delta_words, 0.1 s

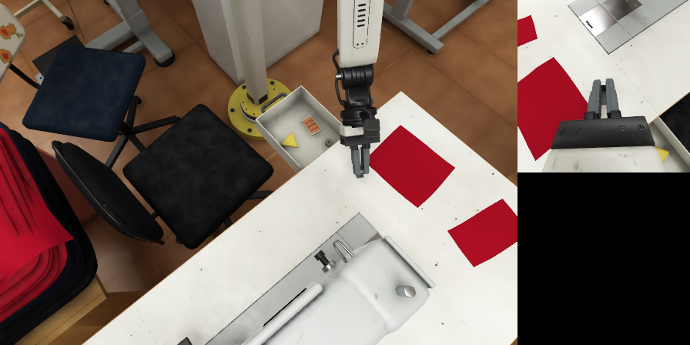R 167 603 226, 9 57 -82, -99 -3 -13, 7. Camera 751, -7 94 35, 100 8 0

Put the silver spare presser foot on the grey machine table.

R right 15 down 17 near 14 tipnear 1 cw 1 tipright 2 close 7
